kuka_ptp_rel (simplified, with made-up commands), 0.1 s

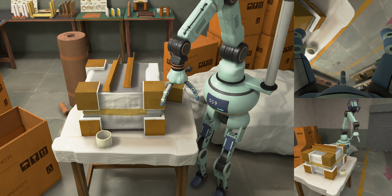R joints 1 17 104 1 54 -62, 467 -9 209, 0 1 -100, 50 87 1, 142, tips 0 -97 137, 84 48 137, -84 48 137. Torso joints 313. Base. Camera 1307 652 884, -59 -60 -54, -71 70 -1

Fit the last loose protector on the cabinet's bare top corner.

PTP_REL {A1 2.09, A2 -2.12, A3 3.56, A4 0.21, A5 -1.30, A6 3.28}
